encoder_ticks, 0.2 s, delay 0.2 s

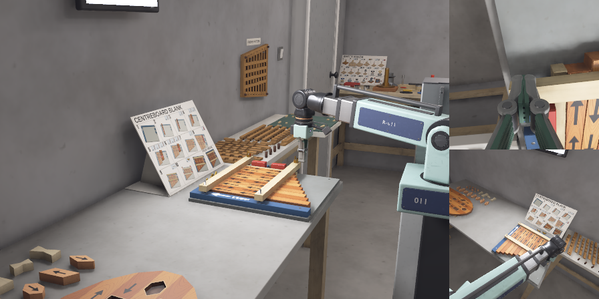R joints 113 95 44 44 0 -95 163, -163 -504 941, 0 0 -100, 99 -10 0, 0. Torso joints 634. Base. Camera 1554 -30 1440, -88 -41 -26, -42 91 0
3332,3125,44,44,2047,972,3903,0,634,0,0,2048

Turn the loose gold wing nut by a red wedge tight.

3297,3122,62,61,2048,974,3937,0,634,0,0,2048
